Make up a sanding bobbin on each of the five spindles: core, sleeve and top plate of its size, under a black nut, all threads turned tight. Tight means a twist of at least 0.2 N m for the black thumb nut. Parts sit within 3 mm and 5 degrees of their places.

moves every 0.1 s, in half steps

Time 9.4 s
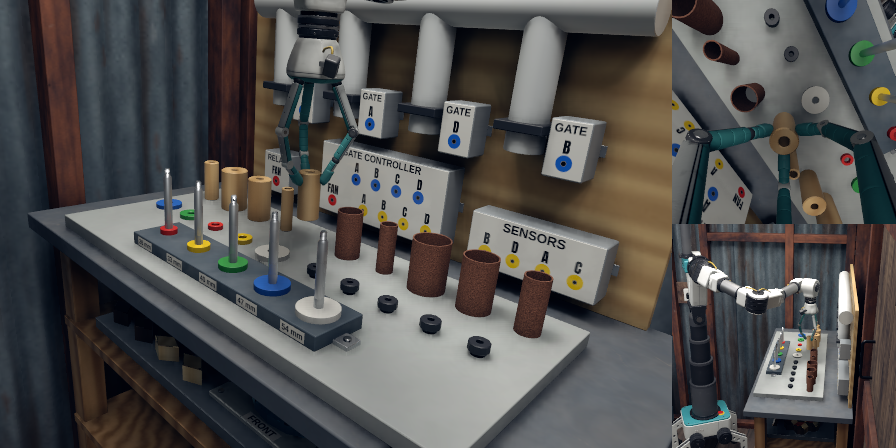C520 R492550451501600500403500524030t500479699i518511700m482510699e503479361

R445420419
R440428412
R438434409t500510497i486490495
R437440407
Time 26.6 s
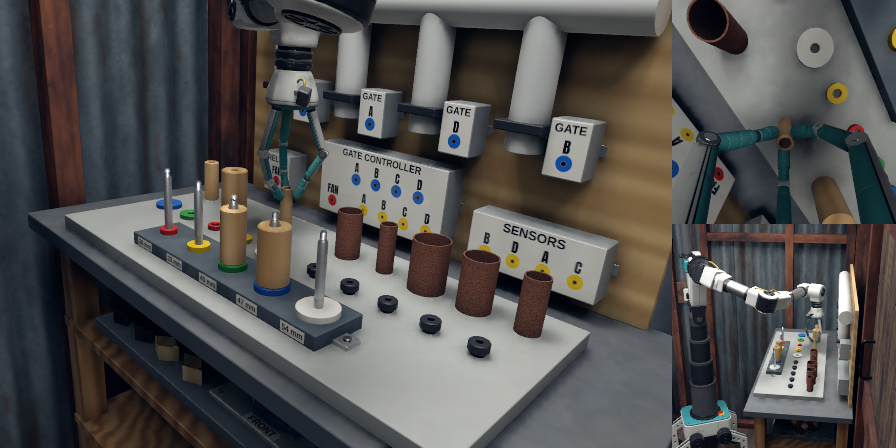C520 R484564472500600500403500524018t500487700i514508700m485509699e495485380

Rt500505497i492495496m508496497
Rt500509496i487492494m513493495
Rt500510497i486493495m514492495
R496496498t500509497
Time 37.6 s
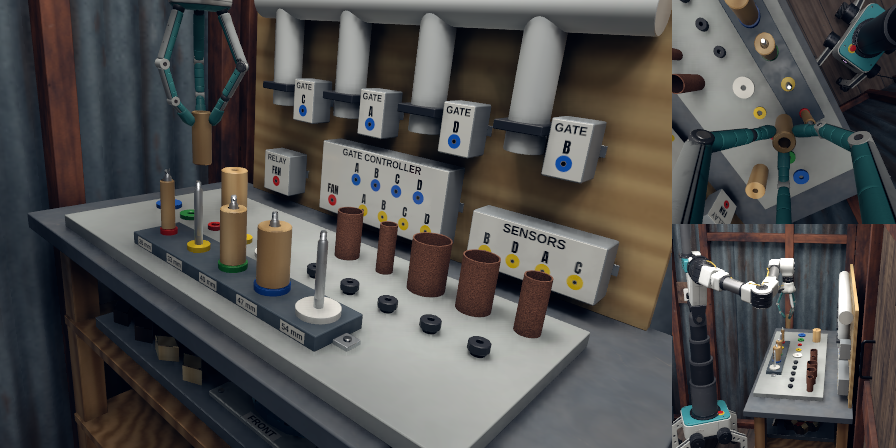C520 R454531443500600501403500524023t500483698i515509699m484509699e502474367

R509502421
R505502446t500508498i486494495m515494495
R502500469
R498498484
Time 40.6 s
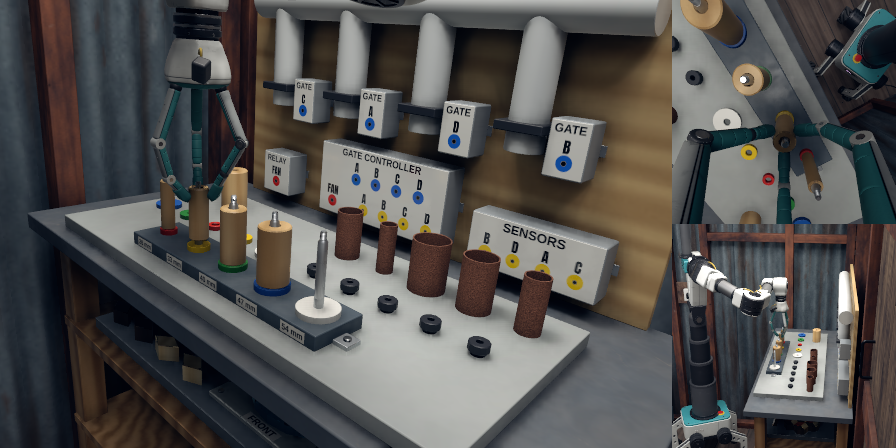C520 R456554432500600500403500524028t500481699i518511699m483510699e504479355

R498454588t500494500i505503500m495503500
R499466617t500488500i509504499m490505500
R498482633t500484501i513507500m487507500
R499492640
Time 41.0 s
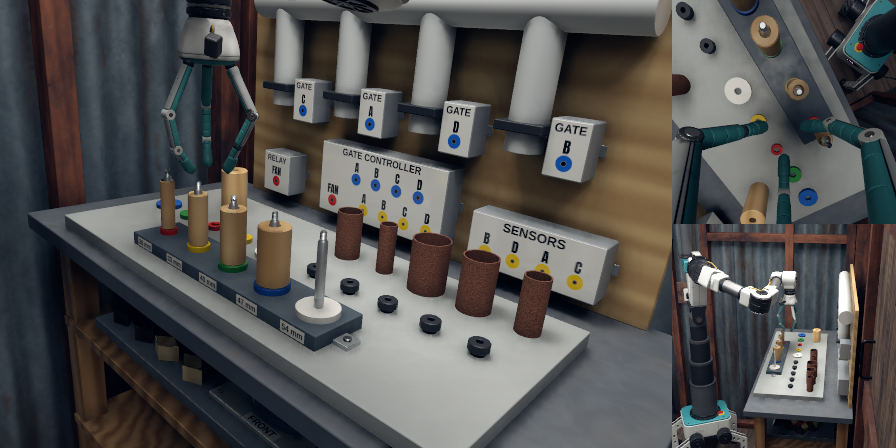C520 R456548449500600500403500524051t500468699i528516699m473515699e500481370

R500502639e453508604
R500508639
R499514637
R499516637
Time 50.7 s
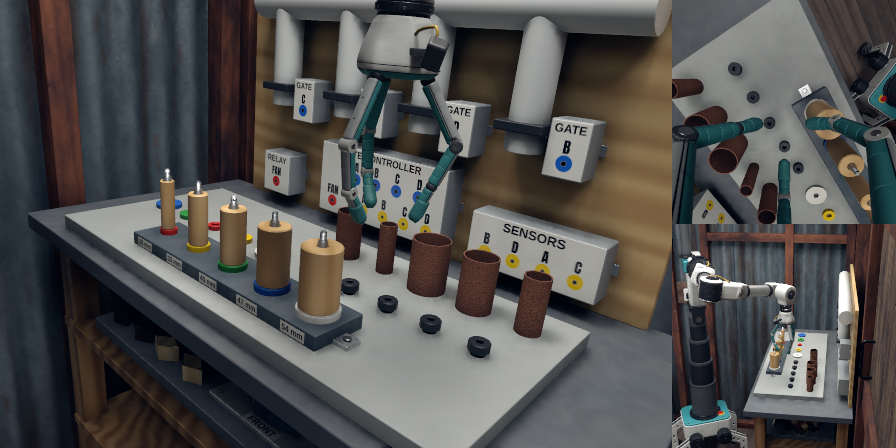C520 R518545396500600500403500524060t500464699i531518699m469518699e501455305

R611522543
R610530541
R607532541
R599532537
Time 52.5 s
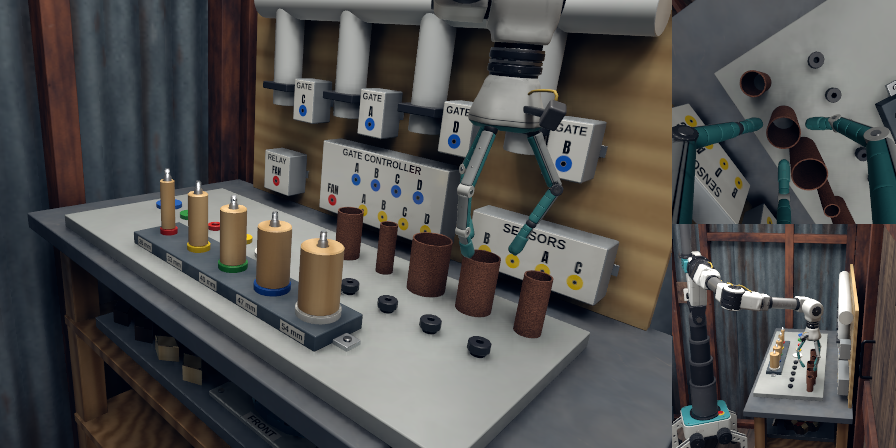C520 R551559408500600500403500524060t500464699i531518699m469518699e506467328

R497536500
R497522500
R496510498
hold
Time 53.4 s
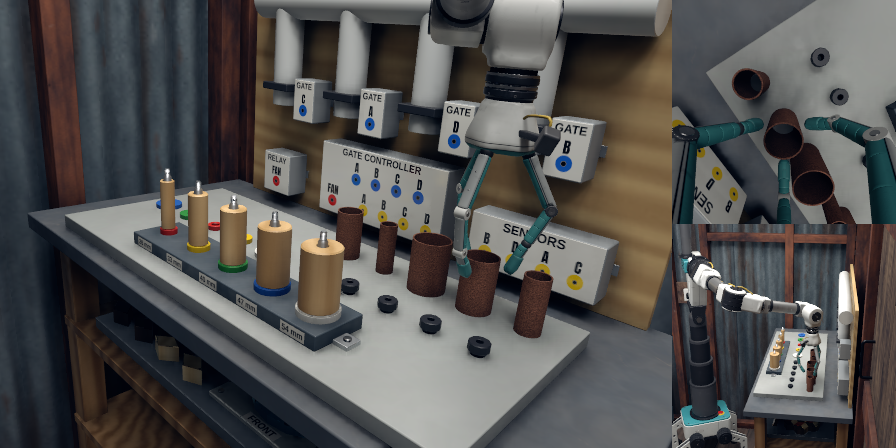C520 R551564408500600500403500524056t500466699i530517699m470517699e506468329

Rt500504500i496498500m504498500
Rt500504500i496498500m504498500
Rt500504500i496498500m504498500
Rt500504500i496498500m504498500
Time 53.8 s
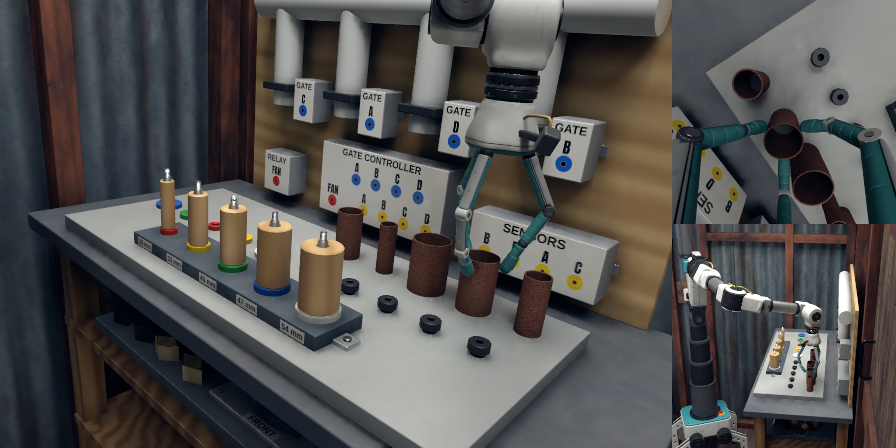C520 R551564408500600500403500524045t500471699i525514700m475515699e506468329

Rt500499500i496497500m504498500
Rt500502500i497498499m503498499
Rt500506499i492495498m508495498
Rt500512497i487493496m512493496
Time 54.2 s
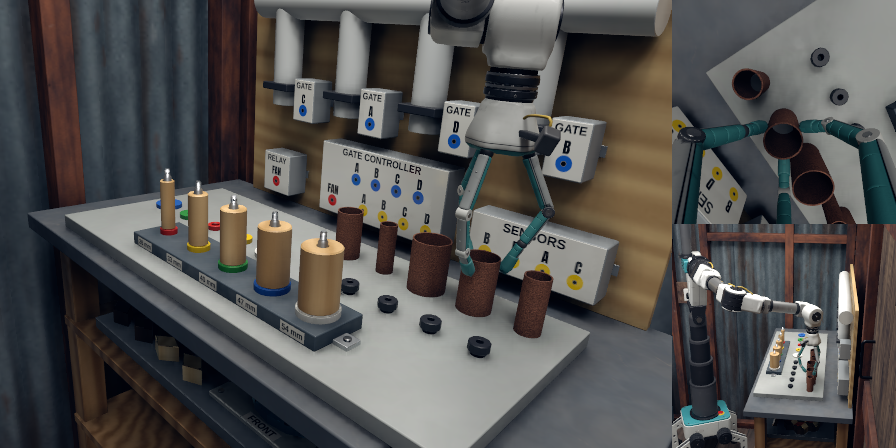C520 R551564408500600500403500524043t500471699i524514700m476514699e506468329

Ri486493496m513492496
R497494500i486492496
R497486500
R496472498
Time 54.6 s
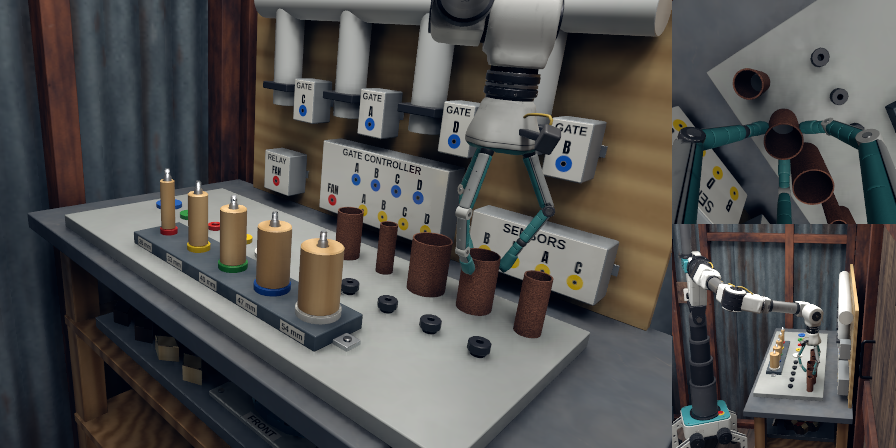C520 R551563408500600500403500524042t500473699i523514699m477514699e506468329

R490446497
R480420497
R460398497
R436392495
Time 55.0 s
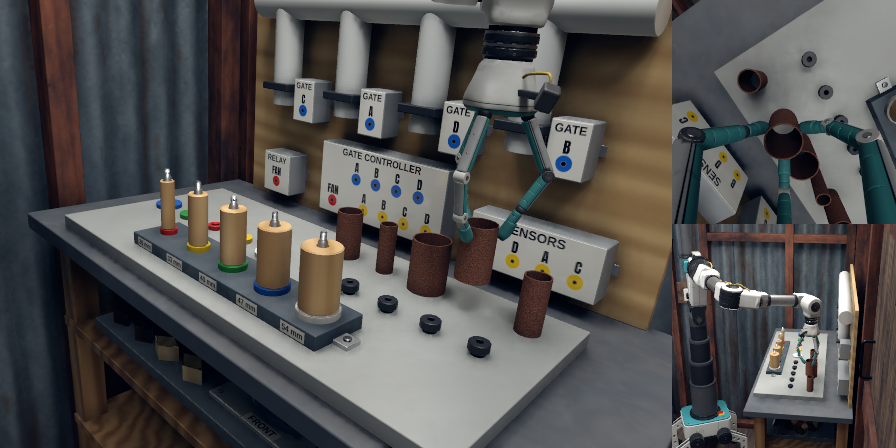C520 R547551408500600500403500524042t500473699i523514699m477514699e506465326

R411398491
R391410491
R377428488
R368442490
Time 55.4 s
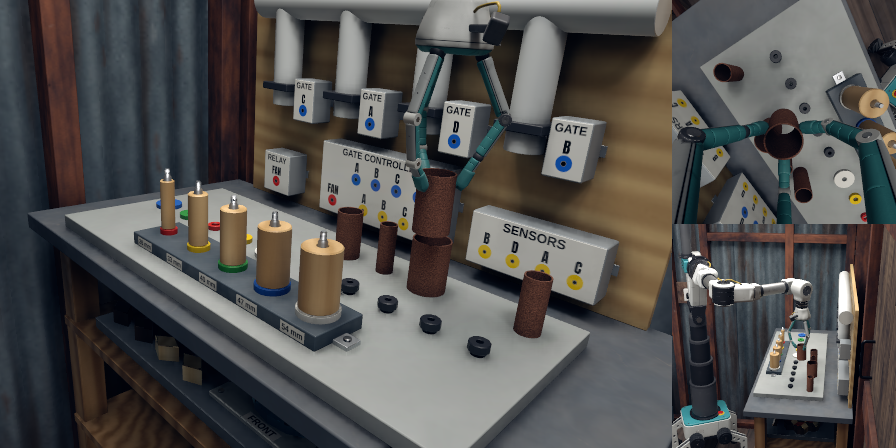C520 R533538407501600500403501524042t500473699i523514699m477514699e505460318

R365456488
R360466489
R360476489
R360484489
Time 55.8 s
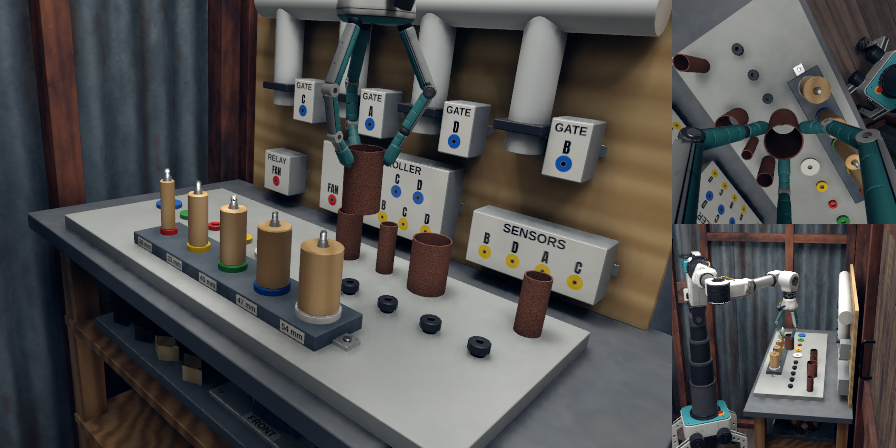C520 R507532405501600500403501524042t500473699i523514699m477514699e504457313

R370490489
R384496491
R407500492i487491496
R431502494
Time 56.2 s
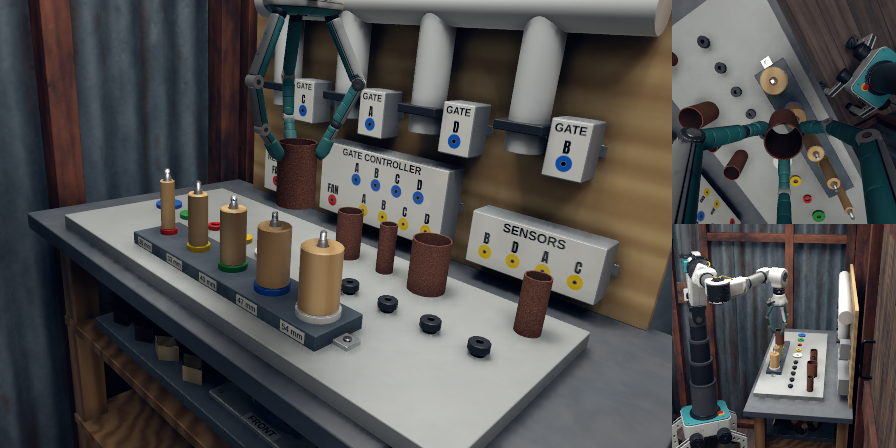C520 R489531404501600500403501524042t500473699i523514699m477514699e504457313

R456500495
R473500497
hold
hold
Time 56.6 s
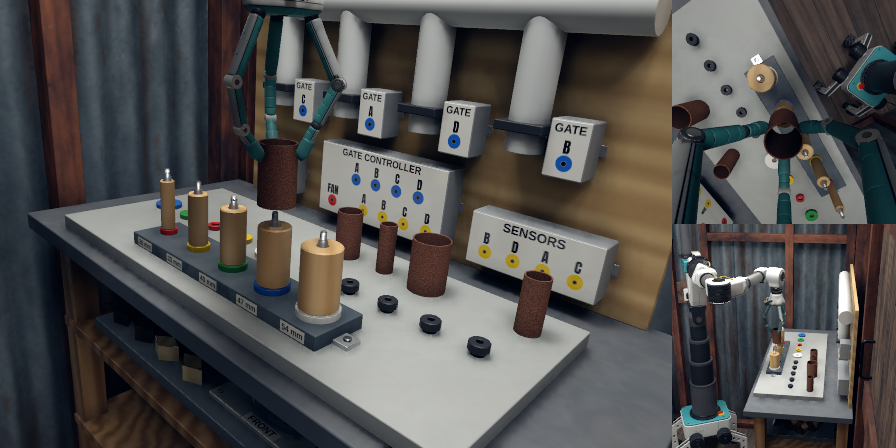C520 R485532403500600500403500524042t500473699i523514699m477514699e504457314

hold
hold
R496508498
R496520498
R496530498
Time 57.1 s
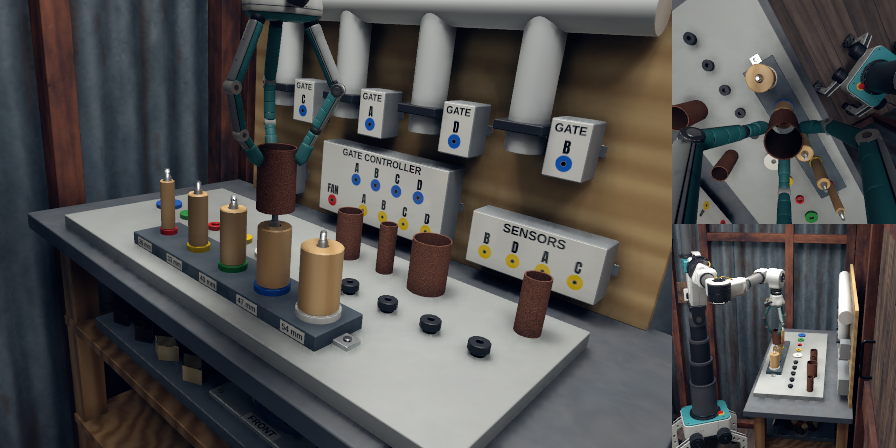C520 R485534403500600500403500524042t500473699i523514699m477514699e504457314

R496530498
R496528498
R497528500
R497536500
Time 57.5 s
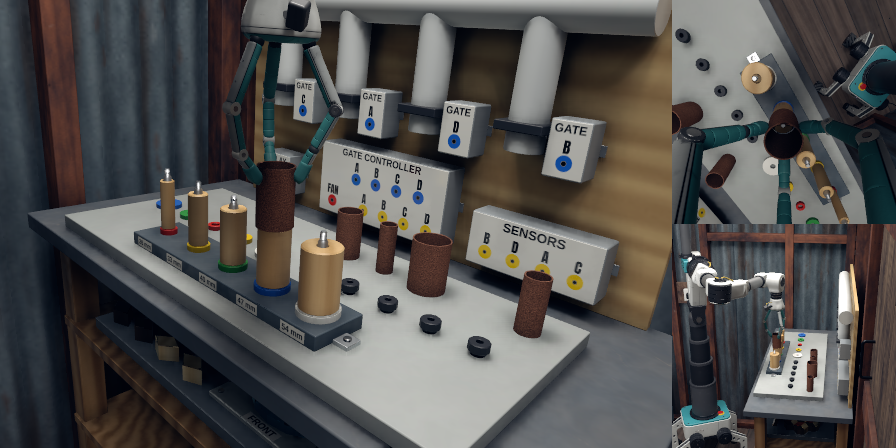C520 R485539403500600500403500524042t500473699i523514699m477514699e504458314

R499548498
R499562498
R499570498
R497566500
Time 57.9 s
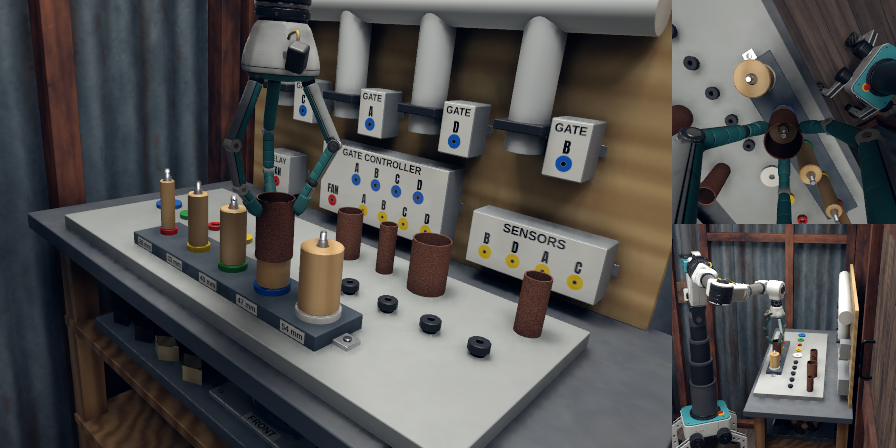C520 R485550403500600500403500524042t500473699i523514699m477514699e504459315

R497556500
R496540498
R496526498
hold
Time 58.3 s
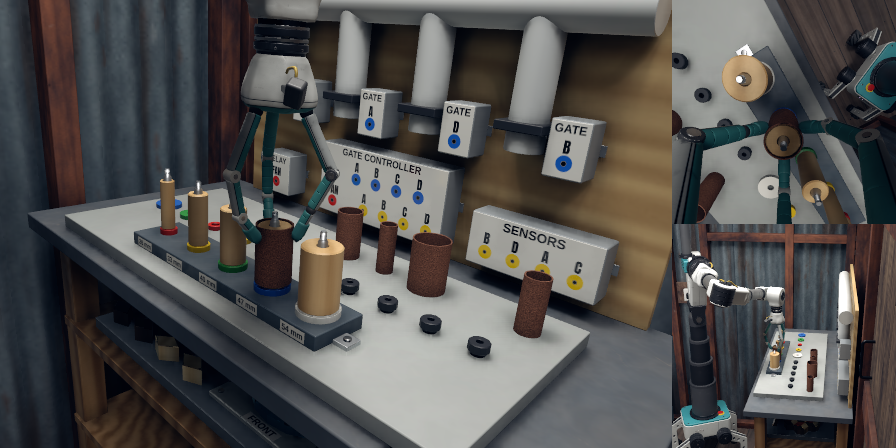C520 R485557403500600500403500524042t500472699i523513699m477514699e505461317

R497504500
hold
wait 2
R497496500t500505499i493495498m506496498
R497492500t500501500i500500501m500500501
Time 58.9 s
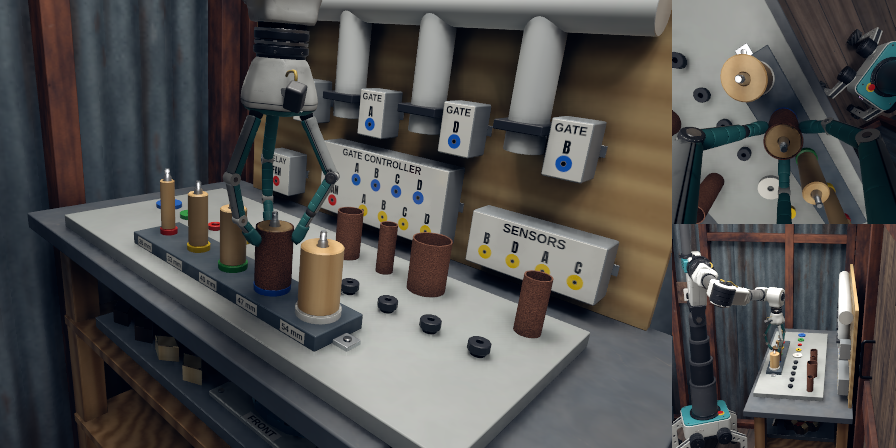C520 R485557403500600500403500524042t500472699i524514699m477514699e505461317

R497484500t500499500i501501500m499500500
R499472498t500498500i501501500m499501500
R507454502t500498500i502501499m499501499
R521440505t500497500m498501500
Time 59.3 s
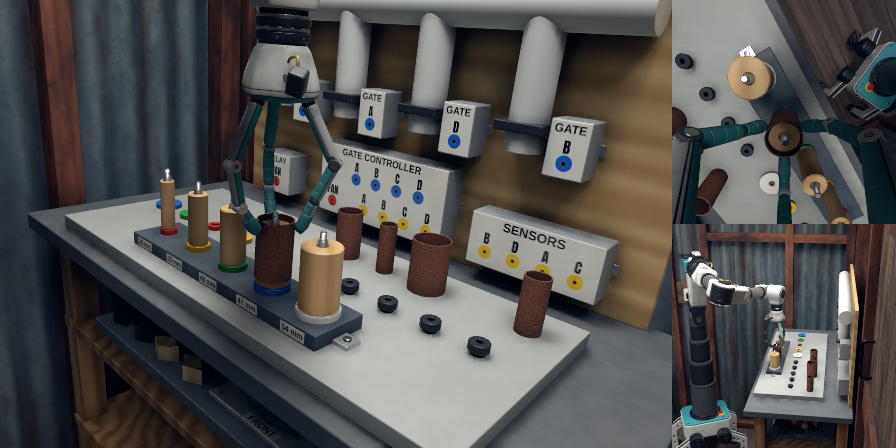C520 R486553404500600500403500524048t500470699i526516700m475515699e505460316

R552442516t500492500i508504500m492504500
R582456527t500491500i509505500m491505500
R606476536i507504500
R613494539
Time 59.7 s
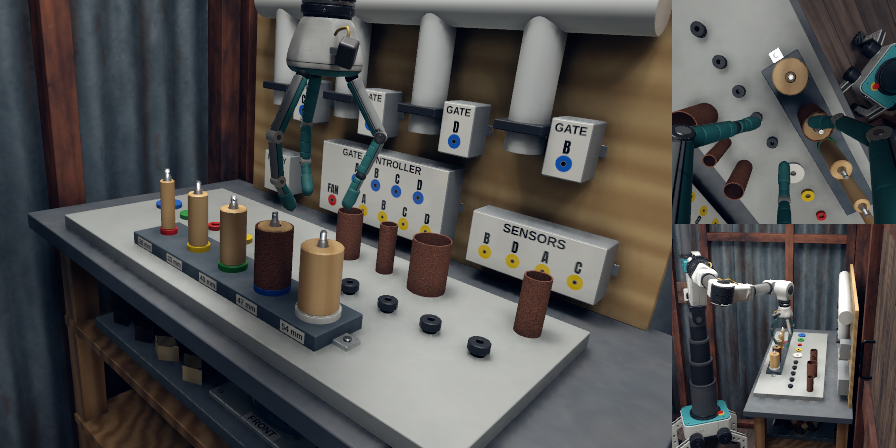C520 R499546408500600500403500524067t500461699i535520700m466520699e505460317

R616504539
R616512539
R616518539
R613522539
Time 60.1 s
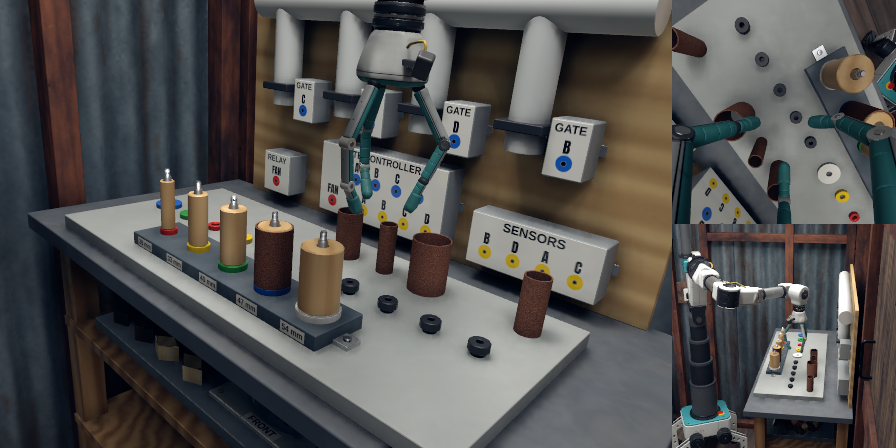C520 R519549415499600500403499524067t500460699i535520699m466520699e506464323

R602524534
R589524529
R568520522
R549516516e502510533
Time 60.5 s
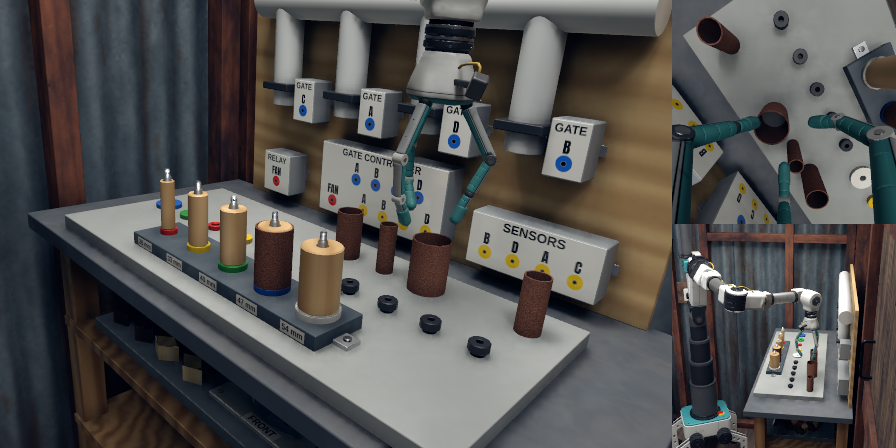C520 R534553420499600500403499524067t500460699i535520699m466520699e507469331

R529512509e501506522
R514506505
hold
hold
hold
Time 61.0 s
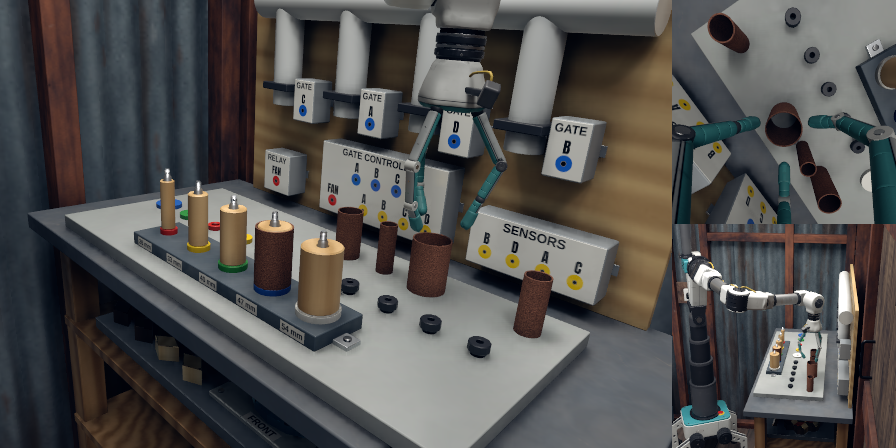C520 R537555421500600500403500524067t500460699i535520699m466520699e507470334

hold
R497512500
R499530498
R499544498
R498546497
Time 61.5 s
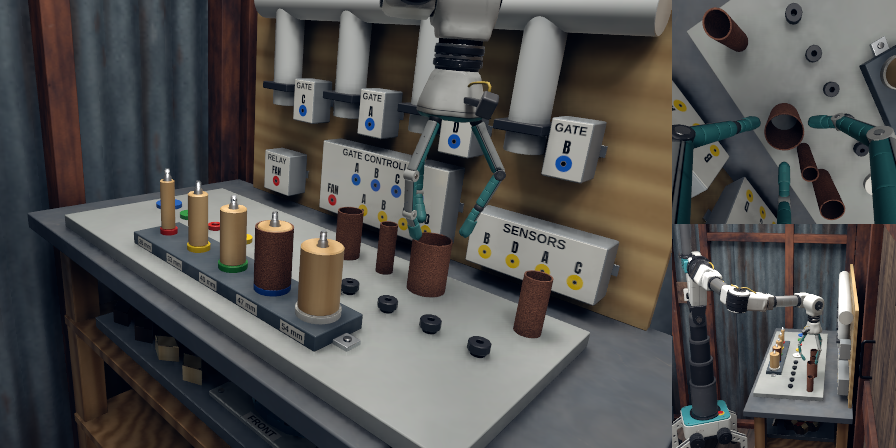C520 R537559421500600500403500524067t500460699i535520699m466520699e507471335

R496536498
R496524498
hold
hold
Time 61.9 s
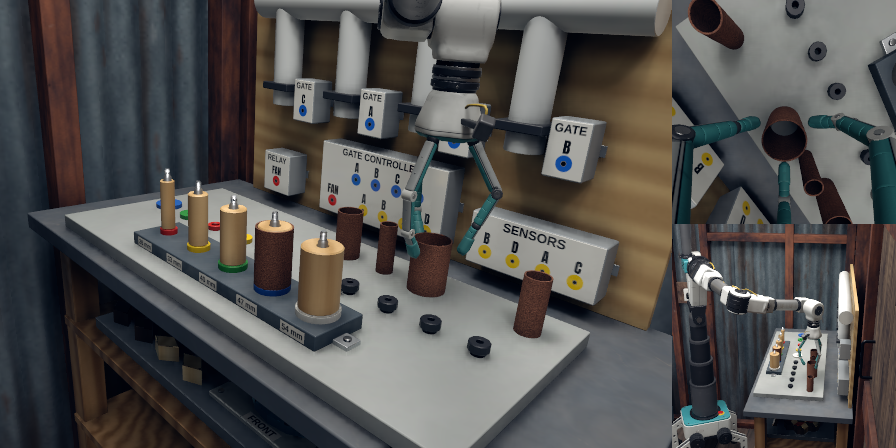C520 R537564421500600500403500524067t500460699i535520699m466520699e507472335

hold
hold
Rt500504500i496498500m504498500
hold
Rt500504500i496498500m504498500
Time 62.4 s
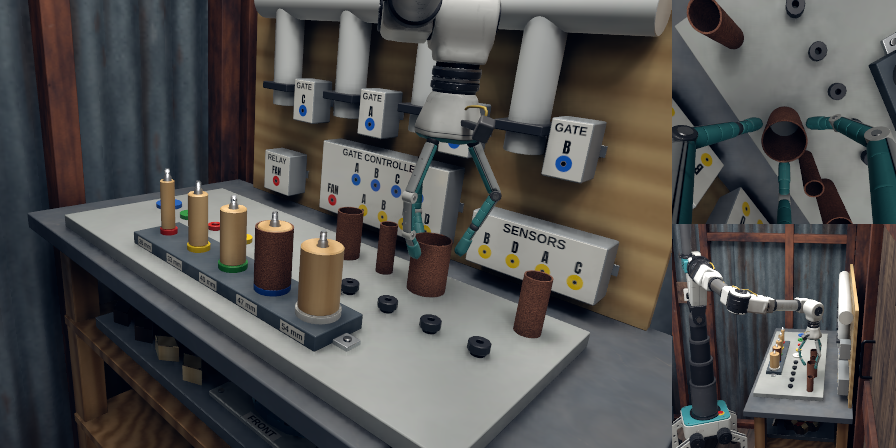C520 R537564421500600500403500524060t500464699i532518699m469519699e507472335

Rt500504500i496497500m504497500
Rt500504500i496497500
Rt500504500i496497500m504497500
Rt500504500i495498500m504498500
Rt500500501i499500500m501500500
Rt500504499i493496498m506497498
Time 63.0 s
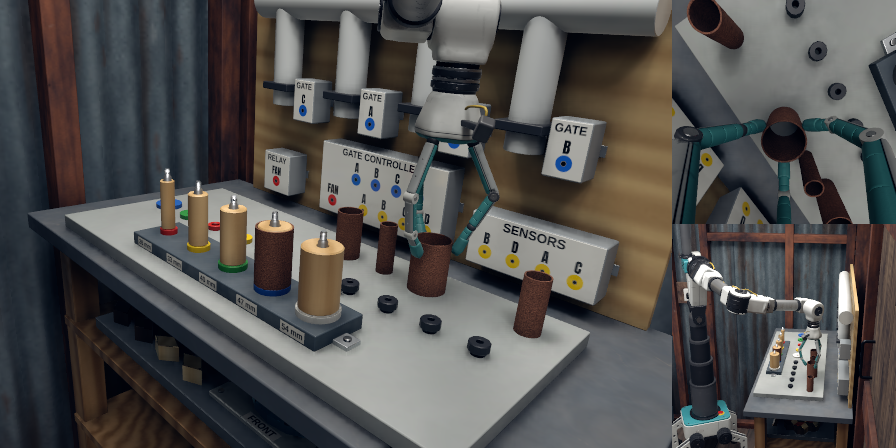C520 R537564421500600500403500524051t500468699i528516700m472516700e507472335

Rt500508498i488493497m511493497
Rt500511497i486491496m514492496
Ri486492496
R493492498
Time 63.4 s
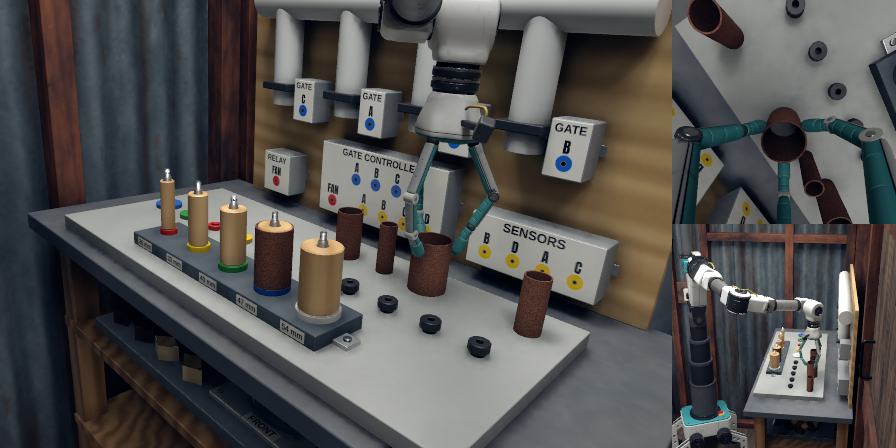C520 R537564421500600500403500524049t500470699i527515699m473515699e507472335

R491482494
R479464485
R467444472
R448424456
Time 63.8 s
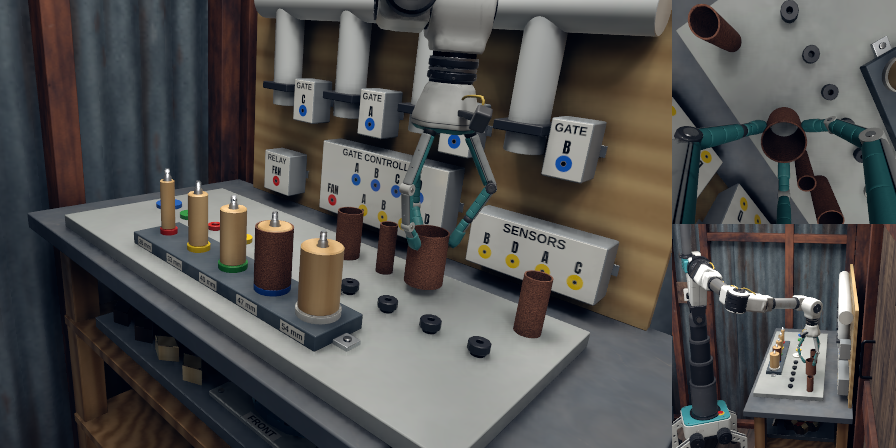C520 R535560419500600500403500524049t500470699i526515699m473515699e507470332

R433410443
R421404434
R413406430
R410410425
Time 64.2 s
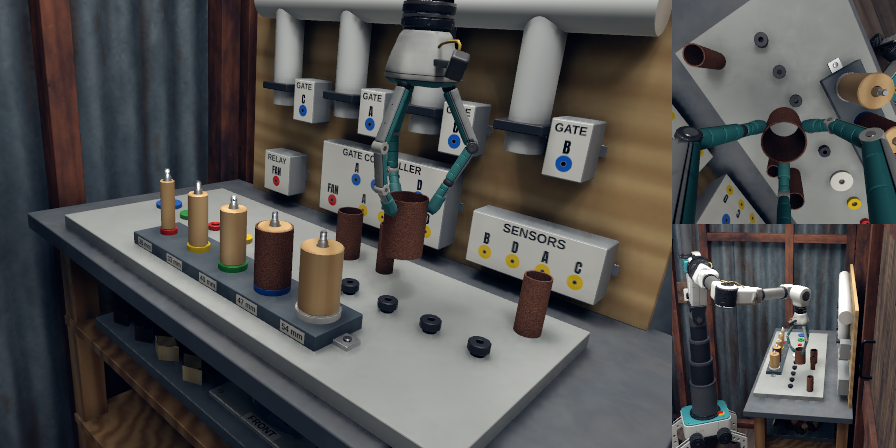C520 R524545409501600500403501524049t500470699i526515699m473515699e505461319

R406416423
R408428422
R410444425
R423464435
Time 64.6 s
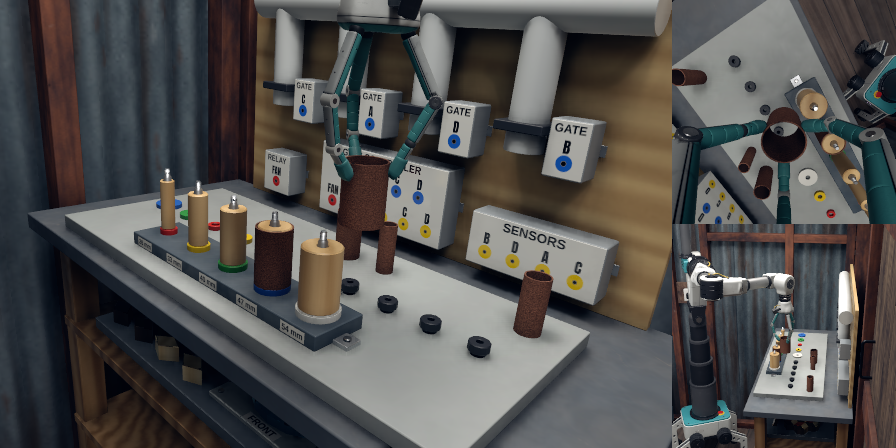C520 R509533397501600500403501524049t500470699i526515699m473515699e501452305

R438482449
R457494465e483488463
R475500479
R486502491
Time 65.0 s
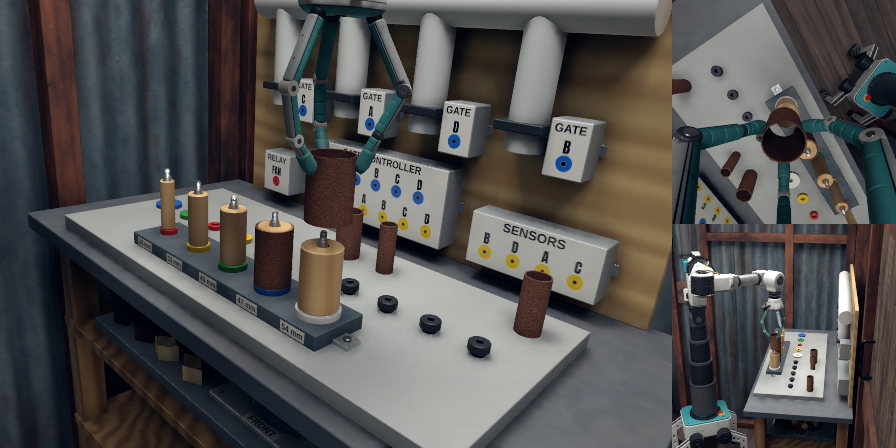C520 R500531390501600500403500524049t500470699i526515699m473515699e497449298

R494500495
hold
hold
hold
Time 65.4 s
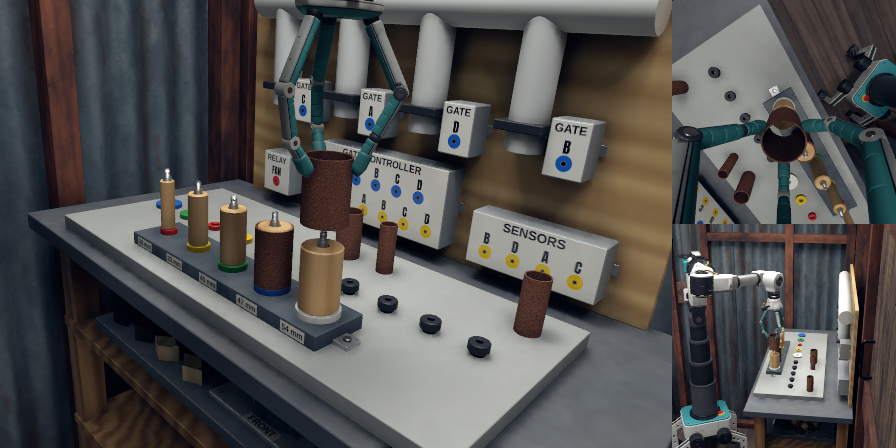C520 R500532389500600500403500524049t500470699i526515699m473515699e497449298

R497508500
R496520498
R496530498
R497530500
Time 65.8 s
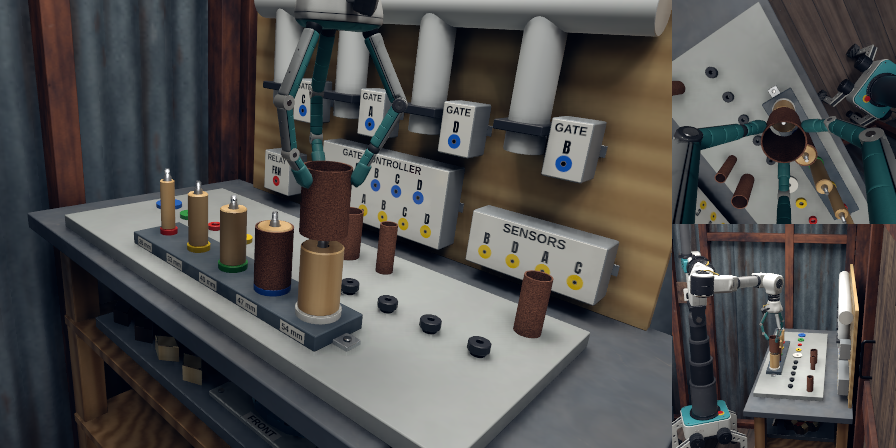C520 R500535389500600500403500524049t500470699i526515699m473515699e497449298

R497528500
R497528500
R497536500
R497548500
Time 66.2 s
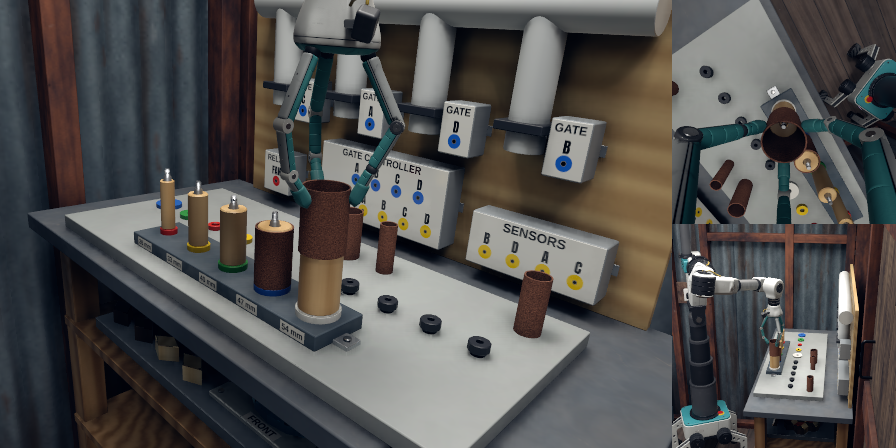C520 R500541389500600500403500524049t500470699i526515699m473515699e498449299

R497562500
R497572500
R497568500
R496558498
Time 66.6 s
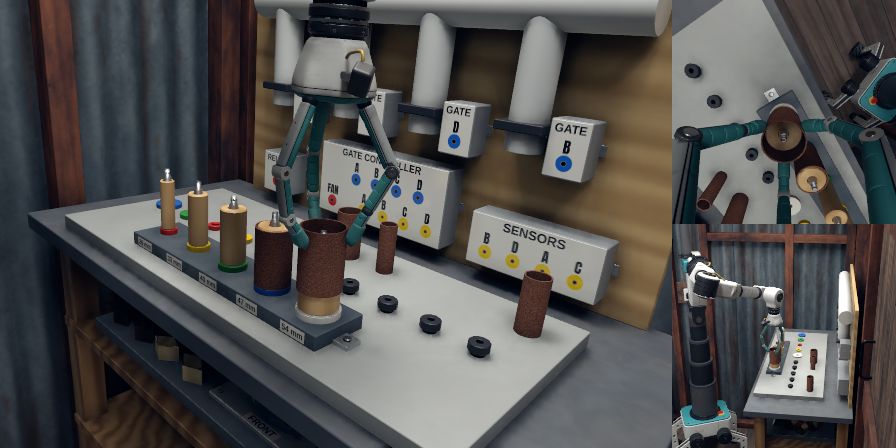C520 R500551389500600500403500524049t500470699i526515699m473515699e499450302

R497540500
R497526500
R497512500
hold
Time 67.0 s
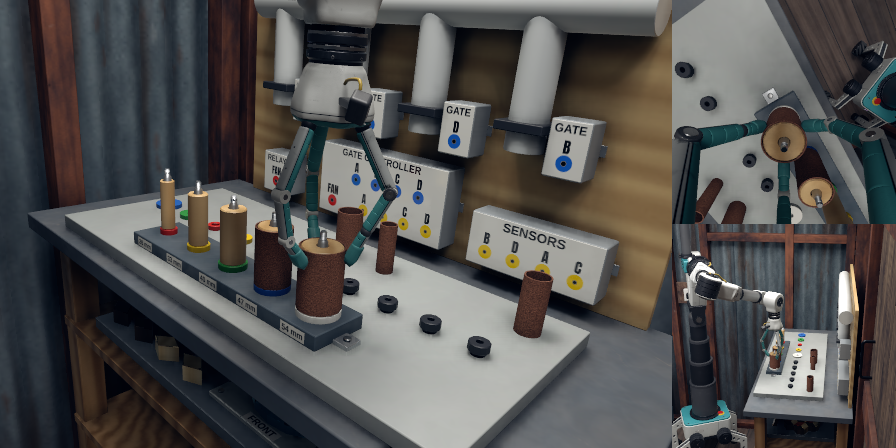C520 R500557389500600500403500524049t500470699i526515699m473515699e500451303

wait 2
R496496498t500505499i493496499m507496499
R497492500t500501500i500500501m501500500
R497482500t500499500i501500500m499500500
R500472500t500498500i501501500m499501500
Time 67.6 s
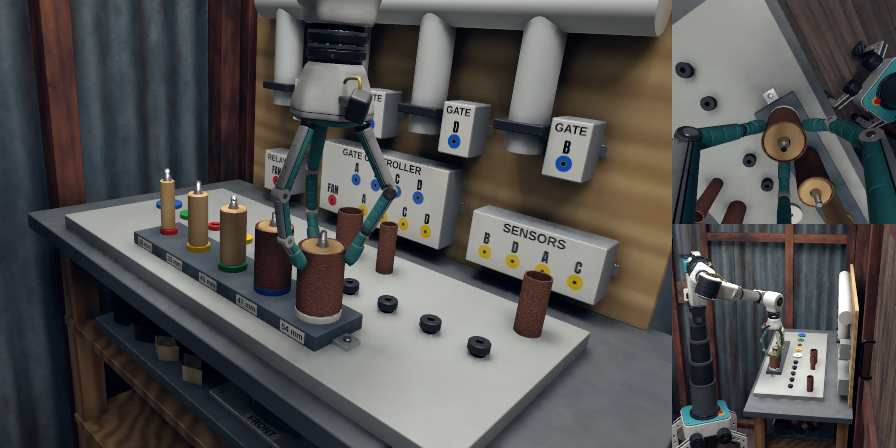C520 R500557389500600500403500524051t500469699i528516700m472516699e500451303

R516456501t500498500i501501499m498501500
R540446503t500497500i502501500m498501500
R576454506t500495500i505503500m495502500
R607470511t500495500i504502499m496502500
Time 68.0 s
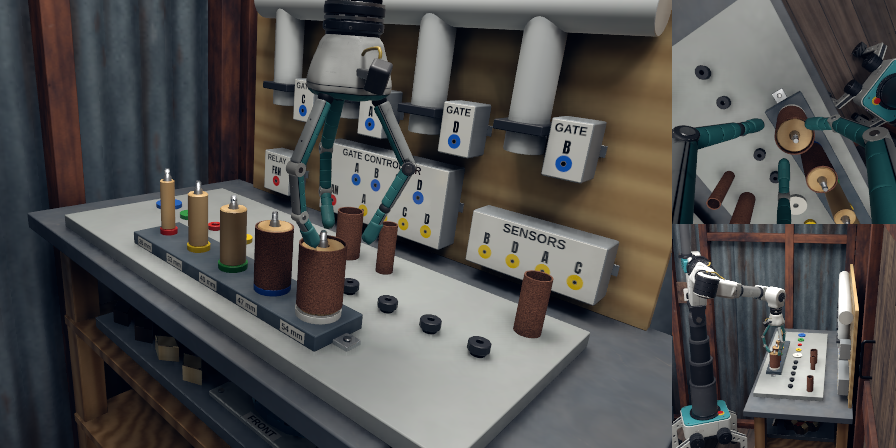C520 R506549390500600500403500524058t500465699i531518700m469518699e499450302

R627490511
R635502512t500498501i501501500
R635510512
R635512512
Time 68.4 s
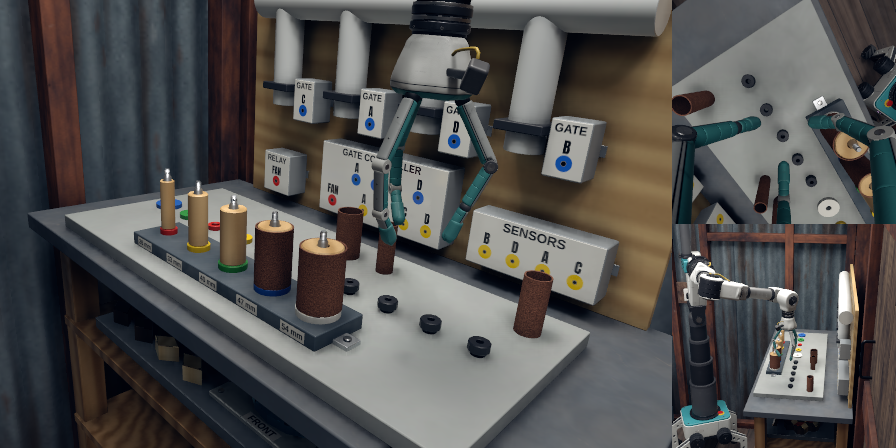C520 R525549391499600500403499524066t500461699i535520699m466519699e501453306

R635516512
R633518512
R624516510
R609514509
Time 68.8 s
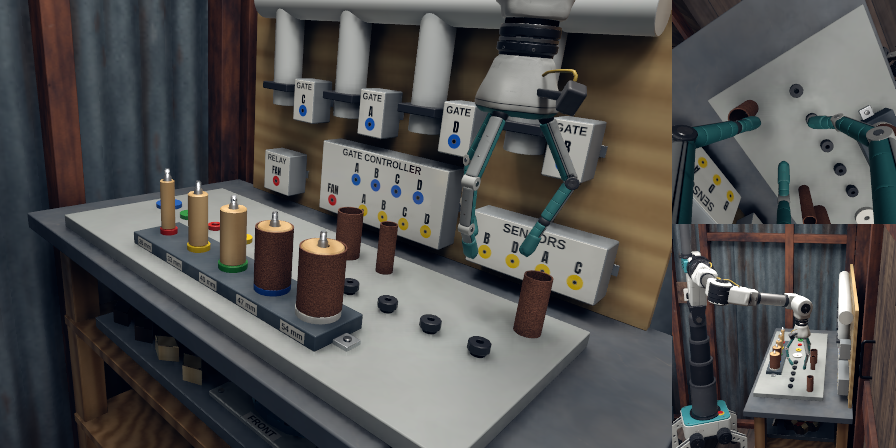C520 R550552394499600500403499524066t500461700i534520699m466519699e504459316

R585510507
R561508505
R537502503
R518500501
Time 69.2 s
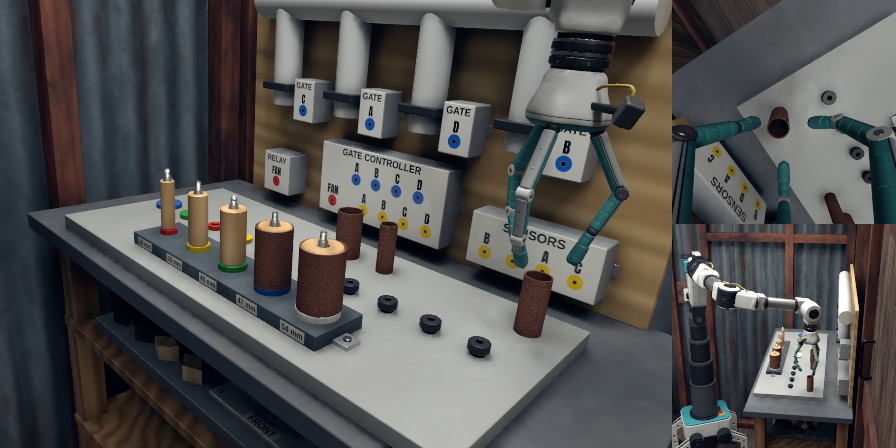C520 R563555395499600500403499524066t500461700i534520699m466519699e506465323

hold
hold
hold
hold
R498512497t500503500i498498500m502499500
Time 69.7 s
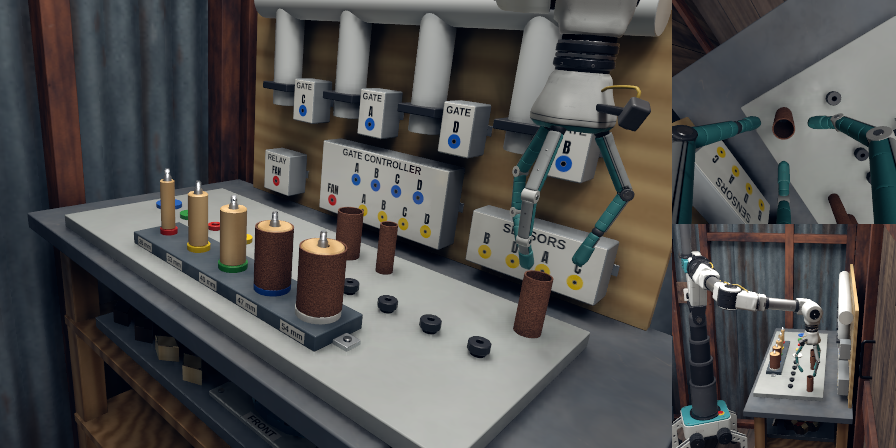C520 R564555395500600500403500524066t500461700i534520699m466519699e506465324

R498528497t500505500i496497500m504498500
R498542497t500506500i496497500
R499544498t500506500i496498500m504498500
R497536500i496498500m504498500
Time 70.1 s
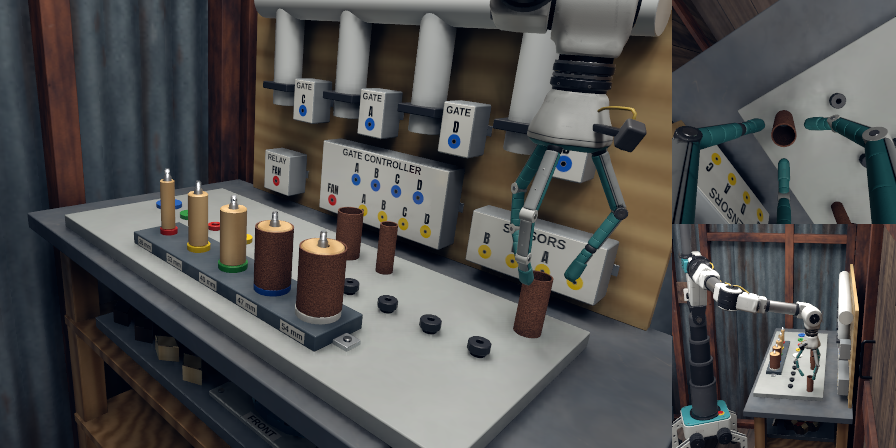C520 R564561395500600500403500524055t500467700i530517700m470517699e506466325

R496524498i499499500m501500500
R496510498t500506499i493496499m506496499
Rt500501500i498499500m502499500
hold
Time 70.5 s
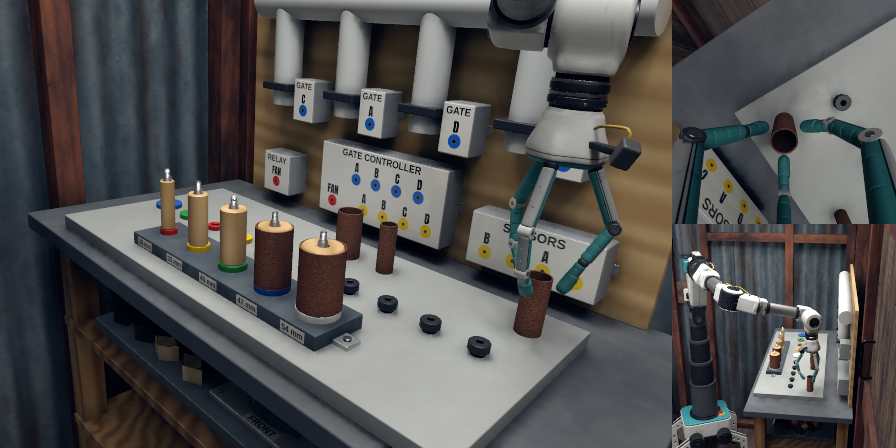C520 R564564395500600500403500524044t500473699i525514699m475514699e506467326

Rt500497500
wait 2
Rt500505500i496498500m504498500
hold
Ri496498500m504498500
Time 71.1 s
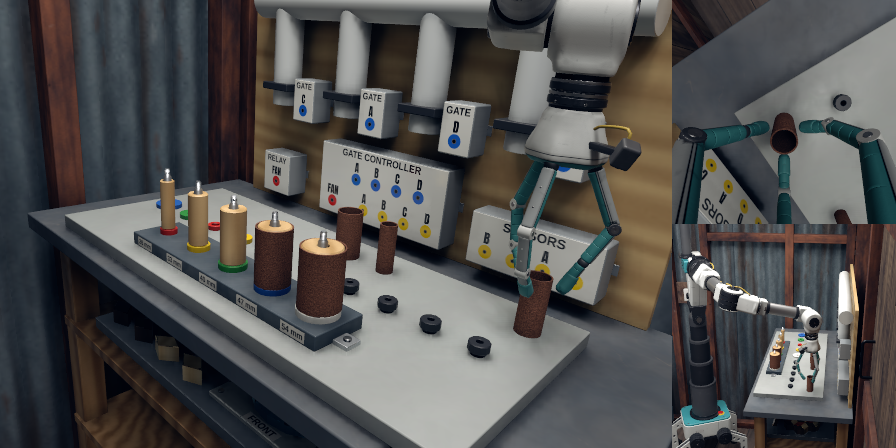C520 R564564395500600500403500524040t500474699i523513699m477513699e506467326

Rt500505500i496497500m504498500
Rt500505500i496497500m503498500
Rt500505500i496497500m503498500
Rt500505500i496498500m503498500
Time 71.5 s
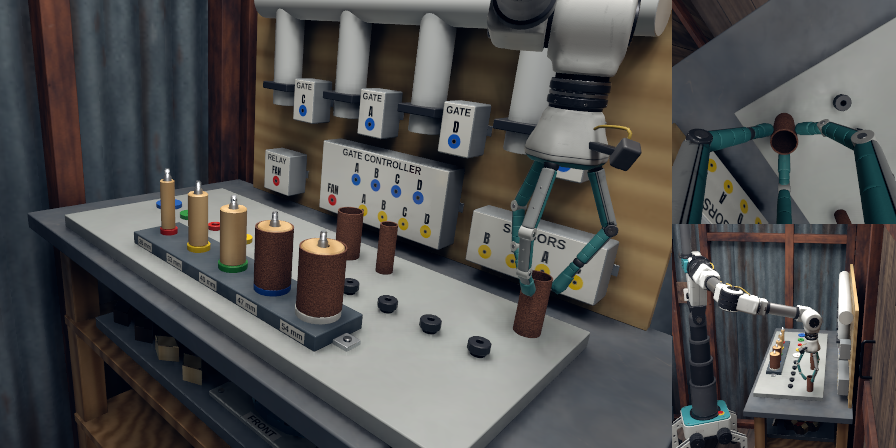C520 R564564395500600500403500524031t500479700i519511700m481511699e506467326

Rt500501500i499500500m500499500
Rt500504499i494497498m505497499
Rt500508497i489493496m511493496
Rt500511496i486491495m515492495
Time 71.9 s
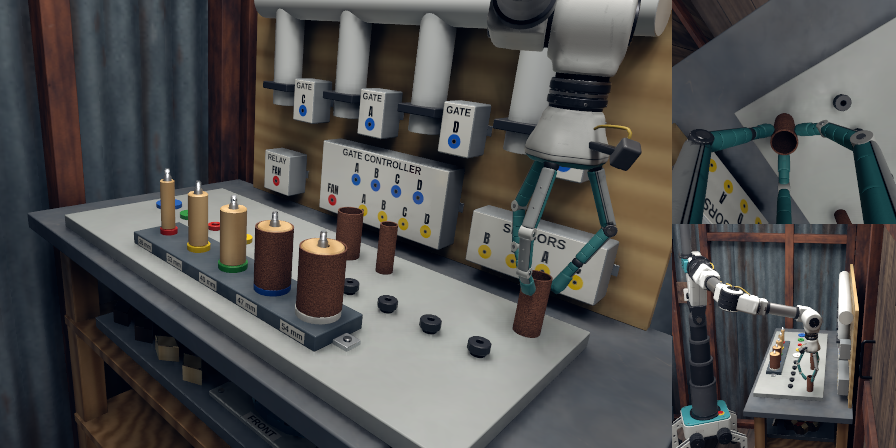C520 R564564395500600500403500524029t500480699i518511699m481511699e506467326

hold
R494492499
R488484501
R470472507i486492495
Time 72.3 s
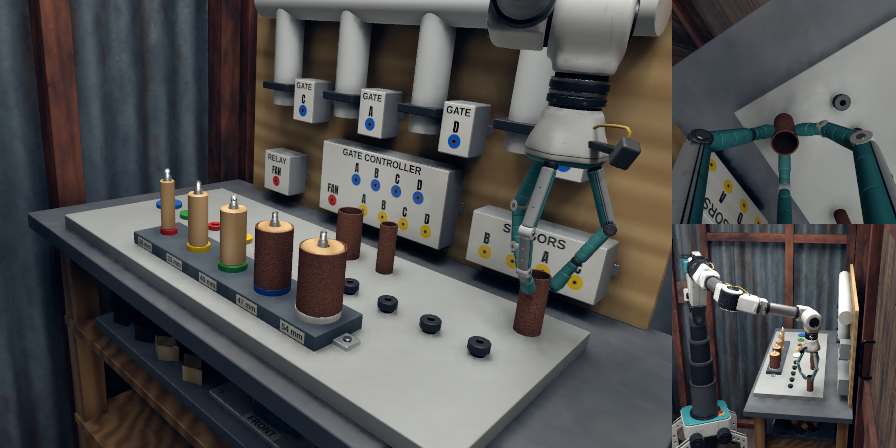C520 R564564395500600500403500524028t500481699i518510699m482511699e506467325

R446460515
R417452526
R393448534
R377448538
